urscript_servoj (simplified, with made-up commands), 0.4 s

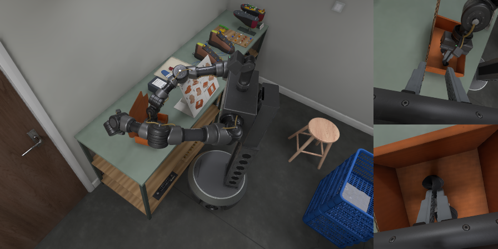R joints 85 -12 -118 57 -45 15 -101, 563 125 27, 1 34 -94, 100 -4 0, 7. L joints 107 29 -125 59 -46 62 -130, 653 236 250, -10 -64 -76, -99 4 10, 36. Torso joints 744. Base. Camera 195 1020 1443, 8 -59 -80, -97 -22 6
right: servoj([1.4922, -0.2131, -2.0516, 0.9968, -0.7908, 0.2586, -1.7579])
right: rq_move(240)
left: servoj([1.8648, 0.5068, -2.1758, 1.0296, -0.8078, 1.0748, -2.2720])
left: rq_move(171)
set_torso([0.744])
set_base([0.000, 0.000, 0.0000])

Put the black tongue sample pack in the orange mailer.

right: servoj([1.4815, -0.2244, -2.0595, 0.9740, -0.7847, 0.2606, -1.7635])
left: servoj([1.8643, 0.5060, -2.1765, 1.0278, -0.8074, 1.0764, -2.2724])
set_base([0.000, 0.000, -0.0003])
